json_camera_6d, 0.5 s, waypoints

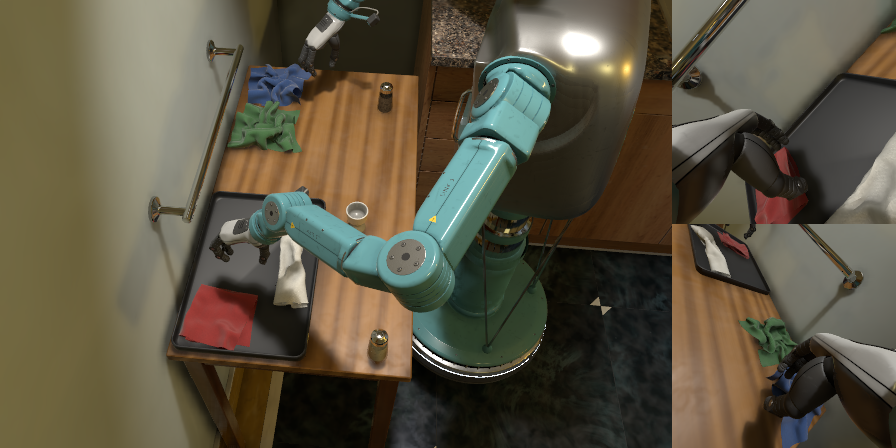R -35 -406 1533, 0 59 80, -87 40 -29, 40, tips 15 19 125, 21 75 126, 4 74 126. L -183 64 1198, -1 60 80, 98 18 -13, 57, tips 15 -12 125, 21 -82 125, 4 -85 125. Base. Camera 1107, 0 -59 -81
{"right": {"position": [-0.035, -0.406, 1.533], "rotation": [0.495, 0.699, -0.517, -0.869, 0.399, -0.293], "gripper": 0.040, "thumb": [0.015, 0.019, 0.125], "index": [0.021, 0.075, 0.126], "middle": [0.004, 0.074, 0.126]}, "left": {"position": [-0.183, 0.064, 1.198], "rotation": [0.217, -0.783, 0.583, 0.976, 0.177, -0.125], "gripper": 0.057, "thumb": [0.015, -0.012, 0.125], "index": [0.021, -0.082, 0.125], "middle": [0.004, -0.085, 0.125]}, "base": [0.000, 0.000, 0.000]}

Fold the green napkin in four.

{"right": {"position": [-0.036, -0.406, 1.533], "rotation": [0.495, 0.699, -0.516, -0.869, 0.400, -0.293], "gripper": 0.041, "thumb": [0.015, 0.019, 0.125], "index": [0.021, 0.075, 0.126], "middle": [0.004, 0.075, 0.126]}, "left": {"position": [-0.179, 0.058, 1.196], "rotation": [0.231, -0.783, 0.578, 0.973, 0.185, -0.138], "gripper": 0.060, "thumb": [0.015, -0.009, 0.125], "index": [0.021, -0.084, 0.125], "middle": [0.005, -0.085, 0.125]}, "base": [0.000, 0.000, 0.000]}
